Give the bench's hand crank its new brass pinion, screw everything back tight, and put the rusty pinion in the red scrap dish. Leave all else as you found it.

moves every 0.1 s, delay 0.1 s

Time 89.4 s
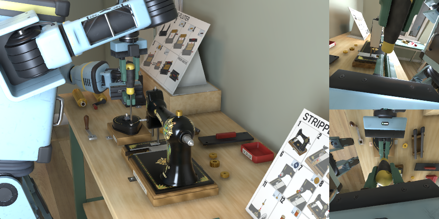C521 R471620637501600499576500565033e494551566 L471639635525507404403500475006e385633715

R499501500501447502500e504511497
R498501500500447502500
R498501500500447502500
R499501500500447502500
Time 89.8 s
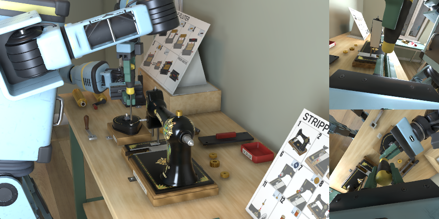C521 R471620637502600500505500600033e496555566 L471639635525507403403500475006e385633715

R499501500500447502500e502507499
R499501500500447502500
R499501500500447501500
R499501500500447501500
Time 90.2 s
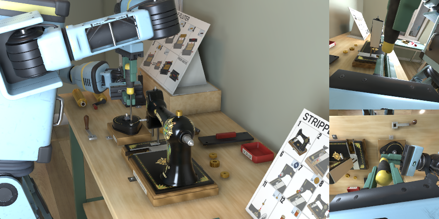C521 R471620637501600500431500572033e497558565 L471639635525507404403500475006e385633715

R499501500500447501500
R499501500500447501500
R499501500500451501510e501504500
R499501500500470501500
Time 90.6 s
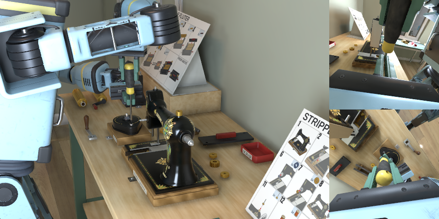C521 R471620637500600500400500502040e497561565 L471639635525507403403500475006e385633715

R500500500500489500500
hold
R500500500500504500500
R500500500500523500500
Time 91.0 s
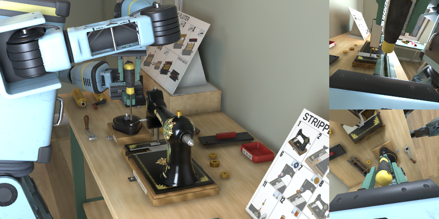C521 R471620637500600500400500494043e497561565 L471639635525507403403500475006e385633715

R500500500500543500500
R500500500500551500500
R500500500499553500500
R500500500499553500500e498491501
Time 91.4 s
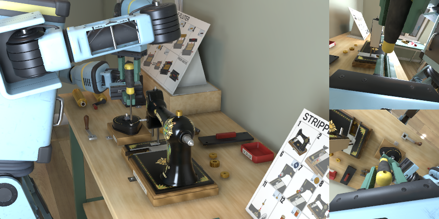C521 R471620637500600500422500562043e497560565 L471639635525507403403500475006e385633715

R500500500500552500500
R500500500500553500500
R500500499500553500500
R500500500500553500500e497490500
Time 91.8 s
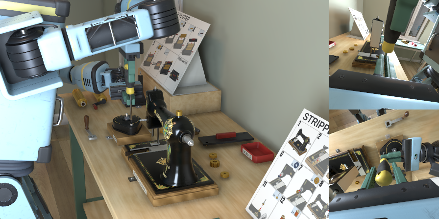C521 R471620637500600500490500600043e496556566 L471639635525507403403500475006e385633715

R500500500500553500500
R500499500500553499500
R500500500499553500500
R500500500500552500500
